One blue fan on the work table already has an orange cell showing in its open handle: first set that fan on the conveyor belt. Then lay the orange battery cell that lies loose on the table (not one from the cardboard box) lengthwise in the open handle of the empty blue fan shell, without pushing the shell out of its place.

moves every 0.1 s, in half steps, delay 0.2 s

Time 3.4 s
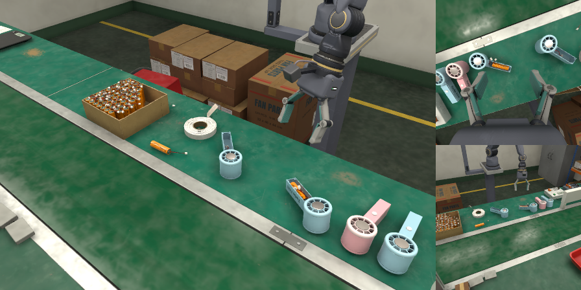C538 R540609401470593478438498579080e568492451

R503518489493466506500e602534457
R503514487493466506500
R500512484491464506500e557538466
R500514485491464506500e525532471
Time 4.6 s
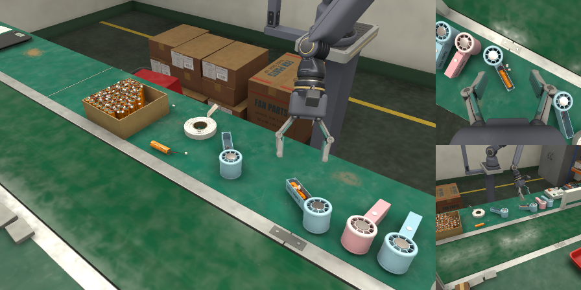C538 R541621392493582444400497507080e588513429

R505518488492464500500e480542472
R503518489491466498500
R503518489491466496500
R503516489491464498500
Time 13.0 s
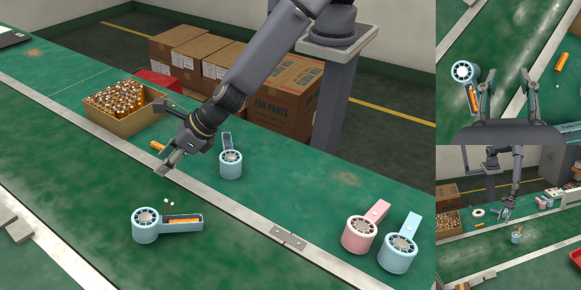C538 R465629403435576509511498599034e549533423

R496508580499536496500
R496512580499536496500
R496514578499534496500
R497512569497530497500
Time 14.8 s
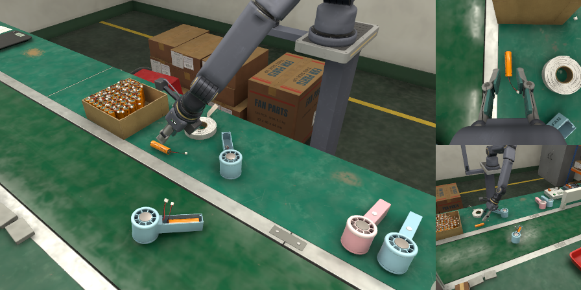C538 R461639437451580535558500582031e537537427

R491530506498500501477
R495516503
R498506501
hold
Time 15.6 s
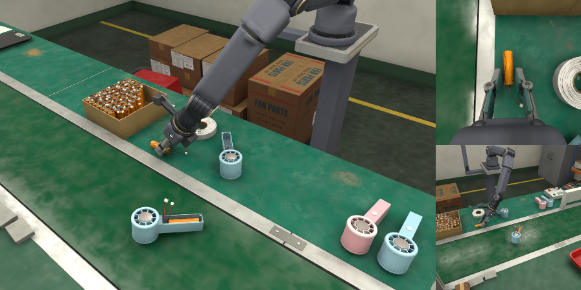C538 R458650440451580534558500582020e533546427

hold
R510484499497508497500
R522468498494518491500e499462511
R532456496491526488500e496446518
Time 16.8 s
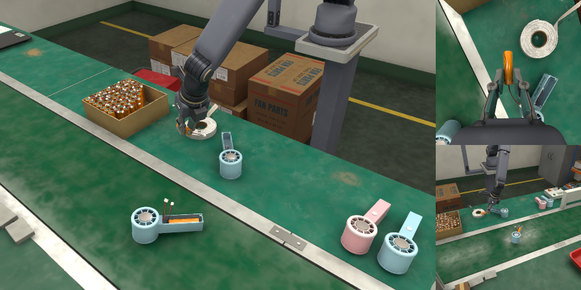C538 R478630437482593533588501547018e535520438

R568494491482534494500
R563500490484530496500
R556504492487526497500
R542504493489520497500
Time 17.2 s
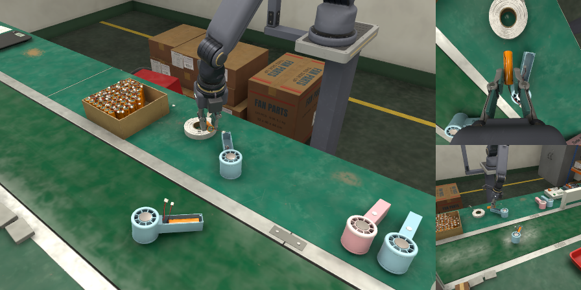C538 R493627435494597524597501523018e538512441

R528504497493514498500
R516502500
R506500498
hold
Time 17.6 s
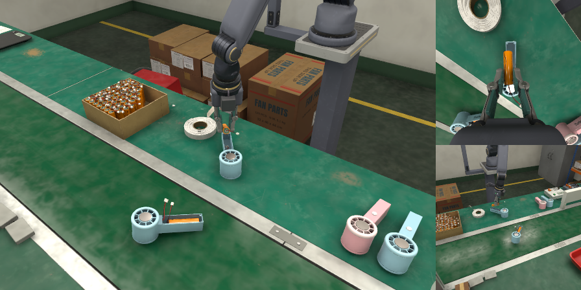C538 R502628434498598518600500510018e540510442

hold
R498516509498500501500
R498530517498502501500
R500532515
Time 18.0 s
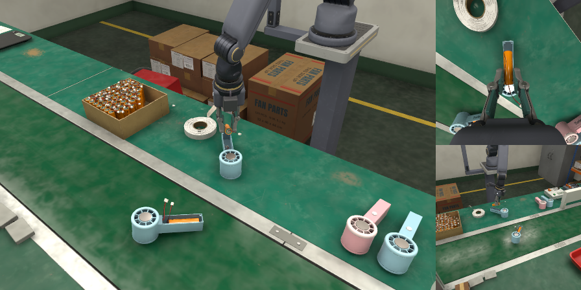C538 R502630434498598517600500510018e539511442

R500530508
R499528502
R501526502
R501524502
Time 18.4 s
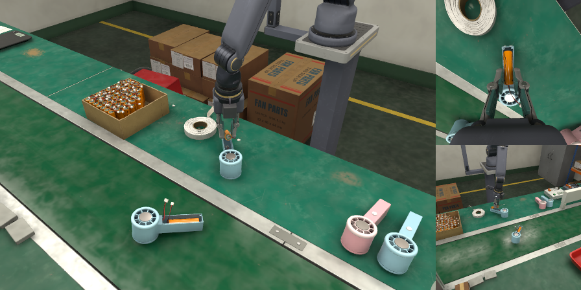C538 R502637437498599517600500509018e536515441

R501522502499500498513
R500514500
R500506500
R499502498
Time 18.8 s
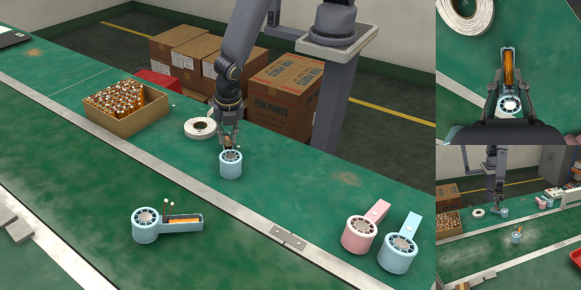C538 R502641437499599517600499509018e534518440

hold
hold
hold
hold
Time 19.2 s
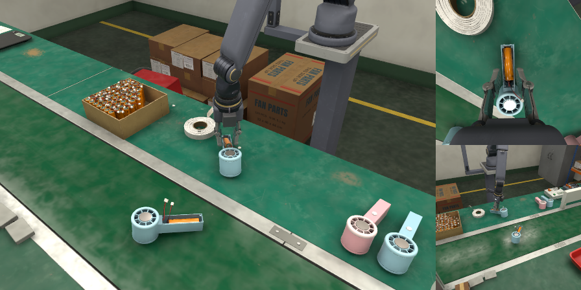C538 R502641437499599517600499509031e533518440

hold
R500476500
R500448500498500501540
R506430507492500500540
R510422516484500500540
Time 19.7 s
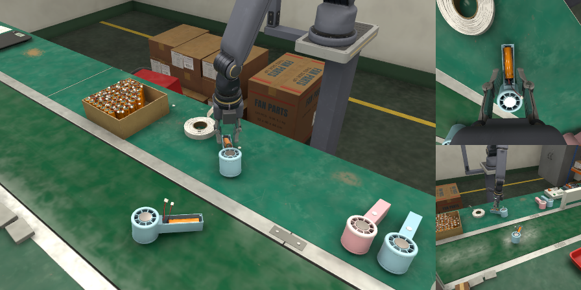C538 R502636437499599516600500509031e535514442

R513424528475500498540e512424586
R518432537470500495540
R516442537470500497540
R514450531475500498540
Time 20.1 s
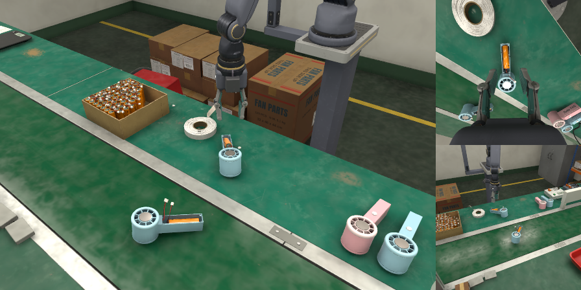C538 R504621441499600501600501509048e538501454

R510464522481500497535
R506476515487500497500
R504488507494500500500
hold
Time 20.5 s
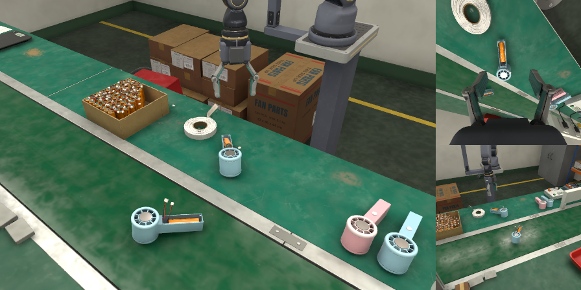C538 R507611448501599483600501509087e540490477

hold
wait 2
R501500502
hold
R500500500
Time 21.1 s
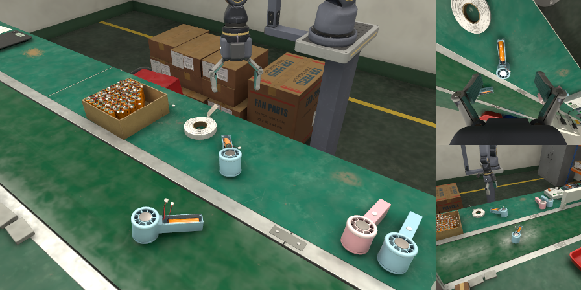C538 R507610448501598482600501509096e540490477

hold
hold
hold
hold
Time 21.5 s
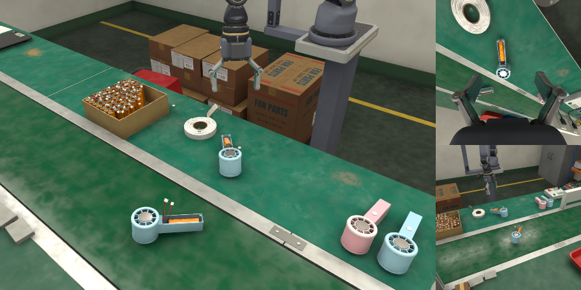C538 R507610448501598482600501509096e540490477

hold
hold
hold
hold
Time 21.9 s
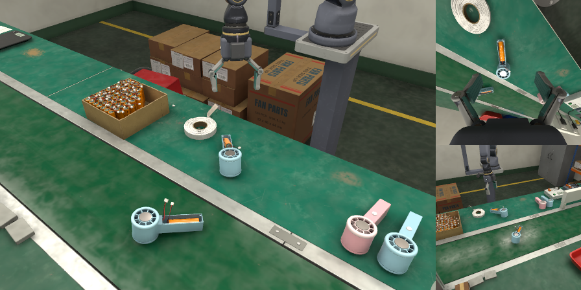C538 R507610448501598482600501509096e540490477

done
